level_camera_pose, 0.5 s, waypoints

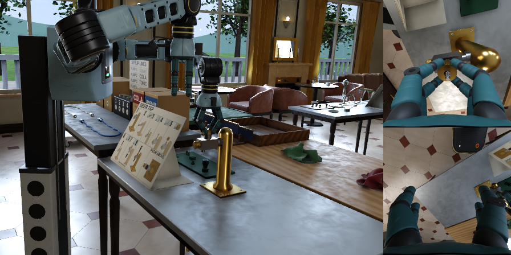R -24 124 1046, 0 100 0, -3 0 100, 112, tips 19 -66 131, 19 66 131, -19 66 131, -19 -66 131. L 68 302 1329, 0 100 2, 94 -1 35, 10, tips 19 13 130, 19 -13 130, -19 -13 130, -19 13 130. Base. Camera 544, 1 22 98, 100 -4 0
R494531511500600500497500600112t500500500i500500500m500500500r500500500 L517576582500600502594499535010t500500500i500500500m500500500r500500500 B500500500

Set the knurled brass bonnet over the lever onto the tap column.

L517576582498600501537499593000t499490496i501519491m501516493r501484492
